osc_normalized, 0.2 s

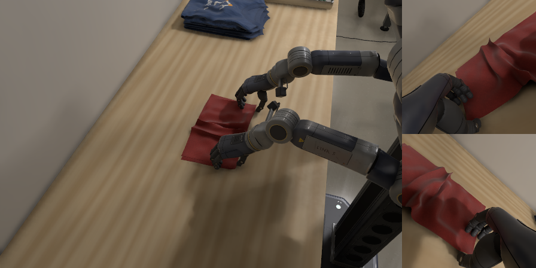R 379 -116 16, 4 0 -100, 100 -2 4, 39, tips 15 20 125, 21 74 125, 4 74 126, -13 75 121, -28 76 109. L 388 121 16, 4 0 -100, -100 -4 -4, 40, tips 15 -19 125, 21 -74 125, 4 -74 125, -12 -75 121, -28 -77 109. Base. Camera 280 662 778, 22 -61 -76, -95 -31 -3

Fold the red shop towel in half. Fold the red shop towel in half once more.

[0.003, 0.000, -0.001, 0.000, 0.000, 0.000, 0.33, 0.001, 0.040, 0.000, 0.000, -0.032, 0.000, 0.000, -0.036, 0.000, 0.000, -0.032, 0.000, 0.000, -0.032, 0.000, 0.007, -0.002, 0.003, 0.000, 0.000, 0.000, 0.30, 0.000, -0.033, -0.002, 0.000, 0.032, 0.000, 0.000, 0.033, -0.001, 0.000, 0.032, 0.000, 0.000, 0.032, 0.000, 0.000, 0.000, 0.000]
